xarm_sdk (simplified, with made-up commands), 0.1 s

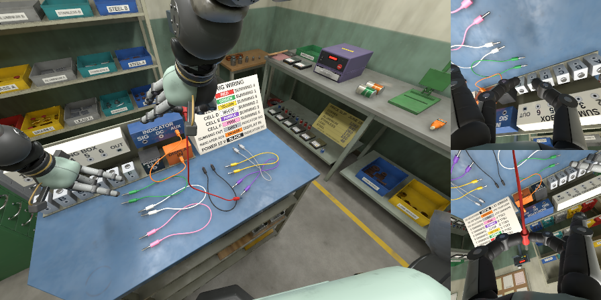R 490 14 1281, 52 22 -82, -6 97 22, 7, tips 0 -14 129, 23 84 143, 0 11 131, -23 75 146. L 488 341 1054, 21 -4 -98, 17 99 -1, 20, tips 0 19 144, 23 -103 129, 0 -18 146, -23 -102 129. Base. Camera 133 -13 1515, 68 -13 -72, -19 -98 0
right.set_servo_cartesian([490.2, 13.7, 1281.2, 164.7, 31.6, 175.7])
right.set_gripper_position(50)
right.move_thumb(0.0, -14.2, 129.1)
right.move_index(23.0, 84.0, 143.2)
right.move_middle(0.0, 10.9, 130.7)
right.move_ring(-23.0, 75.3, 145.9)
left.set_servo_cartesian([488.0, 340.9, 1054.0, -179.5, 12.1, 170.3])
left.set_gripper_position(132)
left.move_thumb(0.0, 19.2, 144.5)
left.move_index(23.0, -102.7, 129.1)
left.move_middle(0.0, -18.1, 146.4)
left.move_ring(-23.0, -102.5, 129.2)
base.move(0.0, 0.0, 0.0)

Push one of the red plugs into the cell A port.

right.set_servo_cartesian([490.1, 13.6, 1281.2, 164.8, 31.6, 175.7])
right.set_gripper_position(0)
right.move_thumb(0.0, -6.1, 124.1)
right.move_index(23.0, 87.4, 140.7)
right.move_middle(0.0, -2.0, 122.6)
right.move_ring(-23.0, 76.5, 146.0)
left.set_servo_cartesian([487.8, 341.0, 1054.0, -179.5, 12.1, 170.3])
left.set_gripper_position(134)
left.move_thumb(0.0, 19.6, 144.6)
left.move_index(23.0, -102.6, 129.2)
left.move_middle(0.0, -17.5, 146.3)
left.move_ring(-23.0, -102.9, 129.5)
base.move(0.2, 0.1, 0.0)
